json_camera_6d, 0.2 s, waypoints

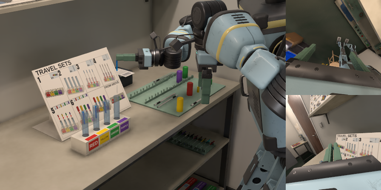R -91 -146 1561, -100 0 -8, -7 -34 94, 5. L 165 -12 1102, -1 92 40, 6 -39 92, 110. Base. Camera 807, 1 -92 -40
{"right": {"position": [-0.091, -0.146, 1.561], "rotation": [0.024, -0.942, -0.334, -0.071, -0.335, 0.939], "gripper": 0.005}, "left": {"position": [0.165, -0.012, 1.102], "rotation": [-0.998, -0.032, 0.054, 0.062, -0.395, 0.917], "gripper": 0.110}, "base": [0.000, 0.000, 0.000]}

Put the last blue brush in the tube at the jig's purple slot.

{"right": {"position": [-0.091, -0.132, 1.567], "rotation": [0.023, -0.942, -0.336, -0.072, -0.337, 0.939], "gripper": 0.000}, "left": {"position": [0.165, -0.012, 1.102], "rotation": [-0.998, -0.031, 0.054, 0.062, -0.395, 0.917], "gripper": 0.110}, "base": [0.000, 0.000, 0.000]}
